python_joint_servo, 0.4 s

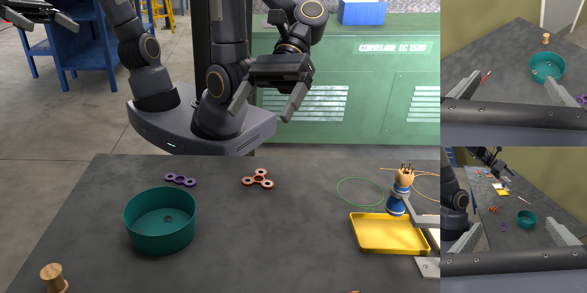R joints -14 11 -12 96 55 87 60, 390 -49 334, -15 95 -29, 94 22 26, 110. L joints 81 -27 2 126 66 61 57, 283 452 235, 85 10 -51, -2 -97 -23, 110. Torso joints 462. Camera 754 791 527, -62 -57 -53, -67 75 -3
right.servo_j([-0.242, 0.195, -0.203, 1.674, 0.960, 1.514, 1.039])
right.gripper.move(0.110)
left.servo_j([1.409, -0.475, 0.028, 2.200, 1.145, 1.064, 0.988])
left.gripper.move(0.110)
torso.move(0.462)

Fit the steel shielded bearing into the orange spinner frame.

right.servo_j([-0.243, 0.194, -0.203, 1.676, 0.960, 1.513, 1.038])
left.servo_j([1.384, -0.462, 0.196, 2.203, 1.108, 0.934, 1.084])
left.gripper.move(0.103)
